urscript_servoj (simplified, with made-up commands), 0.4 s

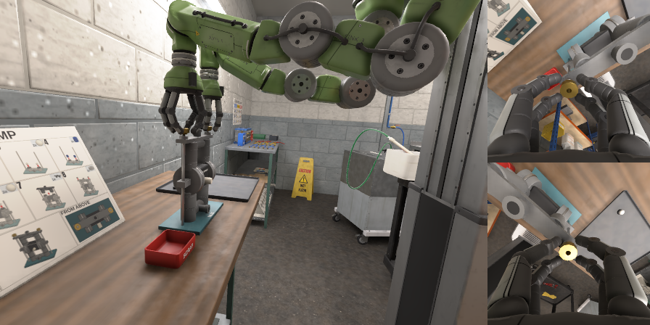R joints -5 12 70 36 109 160 163, 575 -152 280, 0 0 -100, 67 -74 0, 20, tips 18 -18 147, 18 18 147, -18 19 147, -18 -19 147. L joints -18 20 76 12 128 137 -163, 582 39 280, 0 0 -100, -62 -79 0, 21, tips 18 19 146, 18 -19 146, -18 -18 146, -18 18 147. Torso joints 844. Base. Camera 334 649 318, 14 -97 -18, -99 -15 6
right: servoj([-0.0933, 0.2079, 1.2139, 0.6214, 1.9035, 2.7973, 2.8367])
right: rq_move(214)
right: set_thumb([0.018, -0.018, 0.147])
right: set_index([0.018, 0.018, 0.147])
right: set_middle([-0.018, 0.019, 0.147])
right: set_ring([-0.018, -0.019, 0.147])
left: servoj([-0.3065, 0.3548, 1.3215, 0.2013, 2.2359, 2.3978, -2.8387])
left: rq_move(212)
left: set_thumb([0.018, 0.019, 0.146])
left: set_index([0.018, -0.019, 0.146])
left: set_middle([-0.018, -0.018, 0.146])
left: set_ring([-0.018, 0.018, 0.147])
set_torso([0.844])
set_base([0.000, 0.000, 0.0000])

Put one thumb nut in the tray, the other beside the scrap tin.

right: servoj([-0.0941, 0.2001, 1.2141, 0.6352, 1.9056, 2.7967, 2.8392])
right: rq_move(223)
right: set_thumb([0.018, -0.014, 0.147])
right: set_index([0.018, 0.015, 0.147])
right: set_middle([-0.018, 0.016, 0.147])
right: set_ring([-0.018, -0.015, 0.147])
left: servoj([-0.3070, 0.3532, 1.3241, 0.1995, 2.2359, 2.3975, -2.8430])
left: rq_move(217)
left: set_thumb([0.018, 0.017, 0.146])
left: set_index([0.018, -0.017, 0.146])
left: set_middle([-0.018, -0.015, 0.146])
left: set_ring([-0.018, 0.015, 0.147])
set_base([0.000, 0.000, 0.0001])
